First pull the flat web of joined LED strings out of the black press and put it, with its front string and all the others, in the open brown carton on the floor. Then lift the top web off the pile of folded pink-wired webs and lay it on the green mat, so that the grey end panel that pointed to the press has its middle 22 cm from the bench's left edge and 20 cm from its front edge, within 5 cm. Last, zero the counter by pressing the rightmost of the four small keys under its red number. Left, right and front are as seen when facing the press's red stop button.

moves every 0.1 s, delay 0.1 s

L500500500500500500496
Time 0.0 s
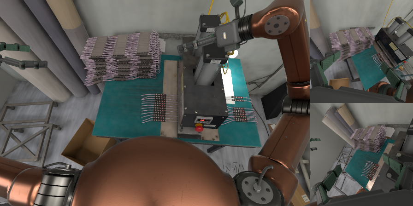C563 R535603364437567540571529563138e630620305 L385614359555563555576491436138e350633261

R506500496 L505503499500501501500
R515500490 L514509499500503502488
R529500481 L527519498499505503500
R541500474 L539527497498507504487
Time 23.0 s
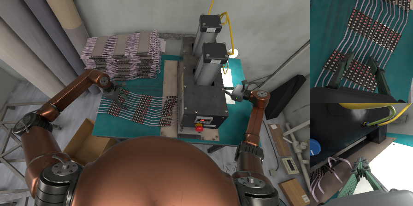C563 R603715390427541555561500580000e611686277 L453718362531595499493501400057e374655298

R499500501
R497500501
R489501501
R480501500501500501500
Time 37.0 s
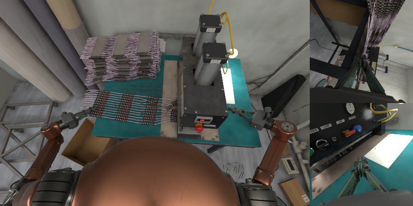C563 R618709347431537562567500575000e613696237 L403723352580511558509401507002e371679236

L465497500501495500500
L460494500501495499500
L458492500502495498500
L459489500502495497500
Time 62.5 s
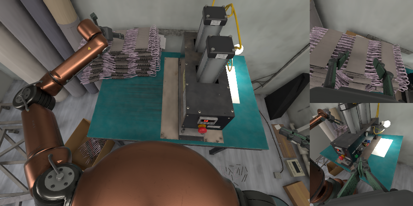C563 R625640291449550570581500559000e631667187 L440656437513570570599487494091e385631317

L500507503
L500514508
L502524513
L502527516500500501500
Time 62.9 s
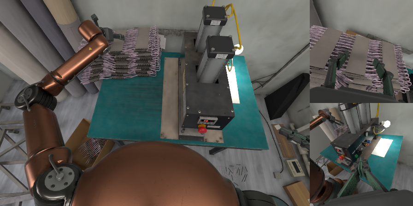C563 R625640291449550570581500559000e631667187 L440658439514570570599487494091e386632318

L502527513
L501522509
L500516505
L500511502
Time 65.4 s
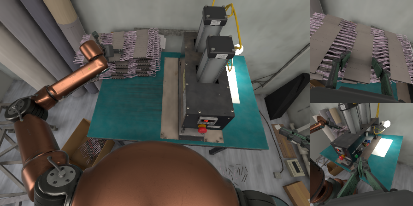C563 R625640291449550570580500559000e631667187 L440669422513570570599488494079e377638307

hold
hold
L500500500500500499510
L500500500500500499508
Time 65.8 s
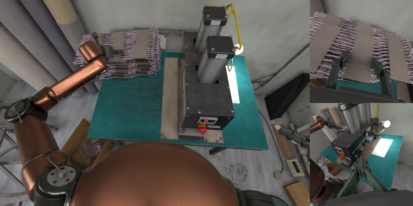C563 R625640291449550570581500559000e631667187 L439669421513570570599488494079e376639306

hold
hold
L499498499
L499489496
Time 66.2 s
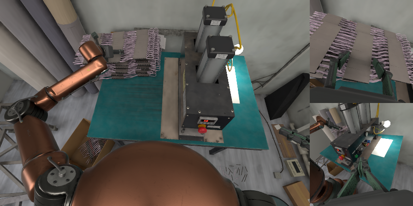C563 R625640291449550570581500559000e631667187 L440669421513570570599487494088e376639306

L500478492500500499497
L505469485501498493500
L512468479501494485492
L522476473502490473500
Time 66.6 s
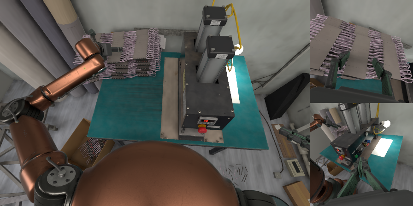C563 R625640291449550570581500559000e631667187 L440663419515569571599485494085e374637305

L531485470504487462487
L539492466505484453500e502564467
L542493464506482448486e518586462
L541495464505482447500e538601457
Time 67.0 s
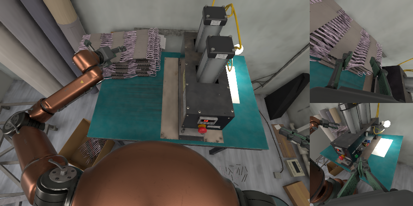C563 R625640291449550570581500559000e631667187 L450656408530556577584446507068e371647297

L537501467506483449486e556606451
L527518477506486455500e567599441
L518536486507490462490e569585434
L510541494506493472500e560562440
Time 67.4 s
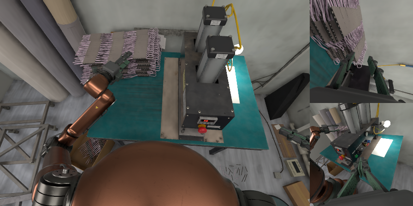C563 R625640291449550570581500559000e631667187 L464658396540525588527405514049e388683281

L506537496505496481500e547541453
L504522498503498490500e529521473
L502511499e514509487
L500503500e504503497
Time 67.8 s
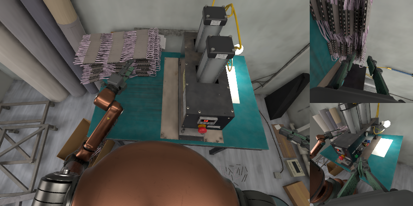C563 R625640291449550570581500559000e631667187 L466669395540511591505401510046e405700263

Le500501500
hold
L501499502
L504499509
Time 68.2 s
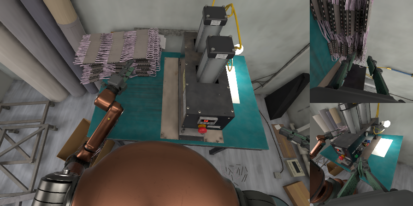C563 R625640290449550570581500559000e631667187 L466670395540511591505401510046e406701262

L508500518500500500497
L511501526
L513501530500500500496
L514501532
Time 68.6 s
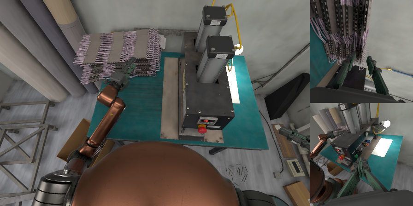C563 R625640291449550570581500559000e631667187 L469670402540511591505401510042e408700267

L515501531
L513501529
L511500525
L507499516
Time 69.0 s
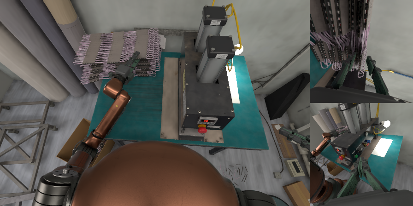C563 R625640291449550570581500559000e631667187 L474670412540511591505401510041e414698278

hold
hold
hold
L501500500500500499460
hold
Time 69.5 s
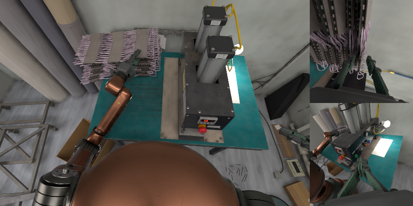C563 R625640291449550570581500559000e631667187 L476670416540511591505401510041e416697281

hold
hold
L500499500501500500500
L499500500
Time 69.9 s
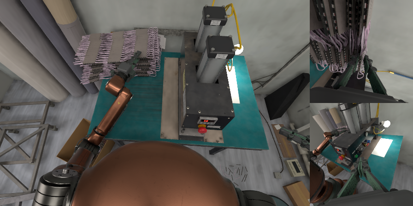C563 R625640291449550570581500559000e631667187 L476670416540511591504401510015e416697281

hold
hold
hold
hold
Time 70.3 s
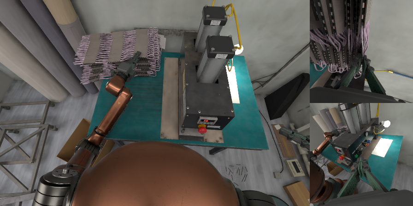C563 R625640291449550570581500559000e631667187 L476669416540509591503400508006e417697281

L494495500
L488484501499500501500
L478468503500500500500e477486512
L472454504e473481515
